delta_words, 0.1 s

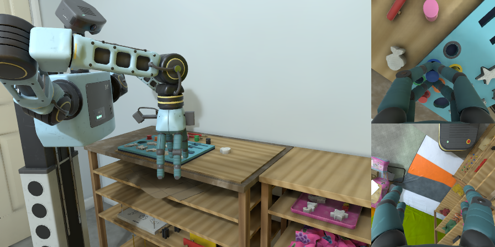R -38 240 644, 0 100 0, 13 0 99, 112, tips 19 -66 131, 19 66 131, -19 66 131, -19 -66 131. L -124 385 1512, 0 100 0, 13 0 -99, 0, tips 19 4 131, 19 -7 131, -19 -6 131, -19 5 131. Base. Camera 452, -1 22 98, 100 4 0

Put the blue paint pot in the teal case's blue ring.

R right 0 tipaway 0i500500500m500500500r500500500 L down 8 near 2 tipaway 0t500494497i500510496m500508496r500492496 B500500500
